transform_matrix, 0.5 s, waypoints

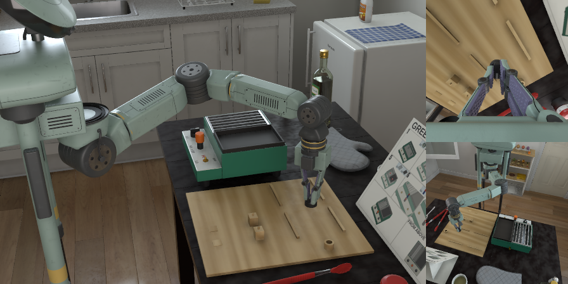R 786 -148 104, 0 -1 -100, 68 -73 1, 11. Base. Camera 150 -1312 939, 27 85 -45, 95 -31 -4
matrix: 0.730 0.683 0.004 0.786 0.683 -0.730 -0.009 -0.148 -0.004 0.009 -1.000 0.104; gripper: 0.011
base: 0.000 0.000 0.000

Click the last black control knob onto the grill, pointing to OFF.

matrix: 0.988 -0.151 -0.001 0.743 -0.151 -0.988 0.001 -0.070 -0.001 -0.001 -1.000 0.126; gripper: 0.000
base: 0.001 -0.001 0.000
